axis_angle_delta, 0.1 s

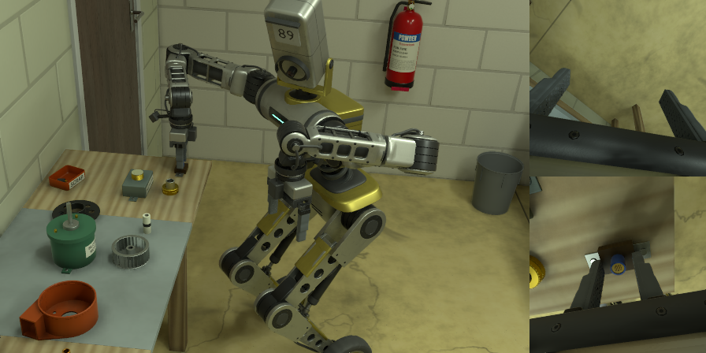R 319 -210 32, 0 0 -100, -56 -83 0, 36. L 331 400 185, 0 0 -100, 0 100 0, 110. Base. Camera 1035 1450 1028, -45 -74 -50, -87 50 5

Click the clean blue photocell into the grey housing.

right position: 0.0 0.0 -0.3; rotation: 0.99 0.01 0.17 0.1
base: 0.0 0.0 0.0
